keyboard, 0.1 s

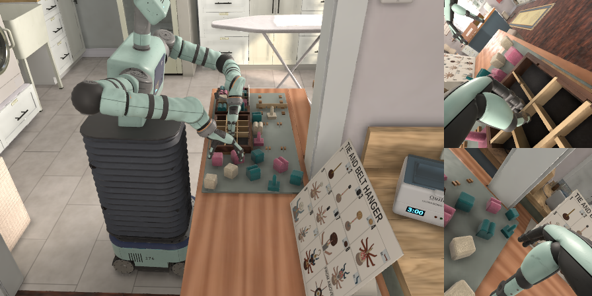R -8 706 969, 0 100 0, 100 0 -8, 81, tips 13 -10 103, 18 89 104, 3 90 105. L 20 812 1280, 0 100 -1, 4 1 100, 0, tips 14 -32 104, 18 -44 106, 6 -45 105. Base. Camera 849, -1 57 82, 100 3 0

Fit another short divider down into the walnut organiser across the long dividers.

L> index 0 -1 0 middle 0 -1 0
